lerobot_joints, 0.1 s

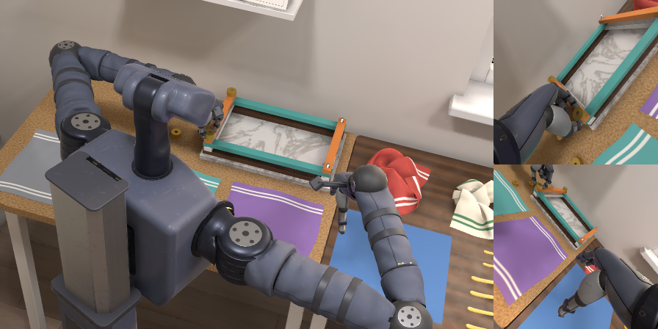R joints 92 83 -78 133 -86 64 -170, 405 -245 932, 0 0 -100, 74 67 0, 96, tips 15 -12 123, 21 106 124, 4 106 125, -13 107 122, -28 104 102. L joints 84 59 -83 135 53 -86 79, 455 195 868, 0 0 -100, -100 -5 0, 9, tips 10 -30 124, 18 -65 125, 6 -44 70, -10 -42 62, -22 -40 56. Torso joints 563. Base. Camera -675 -733 2144, 59 42 -69, 63 -77 8
{"right_j1.pos": 92.1, "right_j2.pos": 82.8, "right_j3.pos": -78.1, "right_j4.pos": 132.9, "right_j5.pos": -86.3, "right_j6.pos": 63.5, "right_j7.pos": -169.9, "right_grip.pos": 100, "right_thumb_x.pos": 15.0, "right_thumb_y.pos": -12.0, "right_thumb_z.pos": 123.1, "right_index_x.pos": 21.1, "right_index_y.pos": 105.6, "right_index_z.pos": 124.2, "right_middle_x.pos": 4.0, "right_middle_y.pos": 106.3, "right_middle_z.pos": 125.3, "right_ring_x.pos": -12.5, "right_ring_y.pos": 106.7, "right_ring_z.pos": 121.6, "right_little_x.pos": -28.1, "right_little_y.pos": 104.4, "right_little_z.pos": 102.2, "left_j1.pos": 83.9, "left_j2.pos": 59.4, "left_j3.pos": -83.2, "left_j4.pos": 135.3, "left_j5.pos": 52.7, "left_j6.pos": -86.1, "left_j7.pos": 79.1, "left_grip.pos": 10, "left_thumb_x.pos": 9.8, "left_thumb_y.pos": -30.0, "left_thumb_z.pos": 123.7, "left_index_x.pos": 18.0, "left_index_y.pos": -64.6, "left_index_z.pos": 124.5, "left_middle_x.pos": 6.5, "left_middle_y.pos": -44.4, "left_middle_z.pos": 70.0, "left_ring_x.pos": -10.1, "left_ring_y.pos": -42.1, "left_ring_z.pos": 61.6, "left_little_x.pos": -21.9, "left_little_y.pos": -40.5, "left_little_z.pos": 55.5, "t1.pos": 563.2, "forward.pos": 0.0, "left.pos": 0.0, "turn_left.pos": 0.0}

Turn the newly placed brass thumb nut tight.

{"right_j1.pos": 92.1, "right_j2.pos": 82.8, "right_j3.pos": -78.1, "right_j4.pos": 132.9, "right_j5.pos": -86.3, "right_j6.pos": 63.5, "right_j7.pos": -169.9, "right_grip.pos": 100, "right_thumb_x.pos": 14.9, "right_thumb_y.pos": -12.0, "right_thumb_z.pos": 123.1, "right_index_x.pos": 21.1, "right_index_y.pos": 105.6, "right_index_z.pos": 124.3, "right_middle_x.pos": 3.9, "right_middle_y.pos": 106.3, "right_middle_z.pos": 125.3, "right_ring_x.pos": -12.6, "right_ring_y.pos": 106.7, "right_ring_z.pos": 121.6, "right_little_x.pos": -28.2, "right_little_y.pos": 104.3, "right_little_z.pos": 102.2, "left_j1.pos": 83.9, "left_j2.pos": 59.3, "left_j3.pos": -83.2, "left_j4.pos": 135.3, "left_j5.pos": 52.7, "left_j6.pos": -86.1, "left_j7.pos": 79.1, "left_grip.pos": 0, "left_thumb_x.pos": 9.8, "left_thumb_y.pos": -49.0, "left_thumb_z.pos": 119.7, "left_index_x.pos": 21.0, "left_index_y.pos": -47.8, "left_index_z.pos": 118.5, "left_middle_x.pos": 6.5, "left_middle_y.pos": -44.4, "left_middle_z.pos": 69.3, "left_ring_x.pos": -10.2, "left_ring_y.pos": -42.1, "left_ring_z.pos": 61.7, "left_little_x.pos": -21.1, "left_little_y.pos": -40.6, "left_little_z.pos": 54.7, "t1.pos": 563.1, "forward.pos": 0.0, "left.pos": 0.0, "turn_left.pos": 0.0}
